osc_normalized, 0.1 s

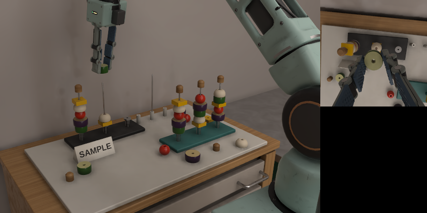R 686 81 248, 17 8 -98, 41 -91 0, 34. Base. Camera -242 476 517, 78 -50 -37, -54 -84 0

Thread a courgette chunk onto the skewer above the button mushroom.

[0.024, 0.002, 0.014, -0.001, 0.001, 0.075, 0.58, 0.000, 0.000, 0.000]
